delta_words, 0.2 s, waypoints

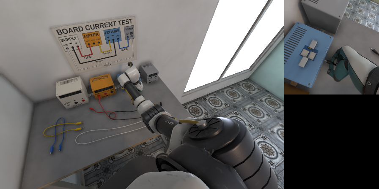R -72 659 627, -51 85 12, 82 45 35, 0, tips 18 35 106, 19 55 108, 6 45 63, -10 43 56, -22 42 51. Base. Head -40 49. Camera 685, 0 75 66, 100 0 0

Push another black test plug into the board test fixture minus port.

R away 2t504517491i504484490r500500500l500500500 B500500500
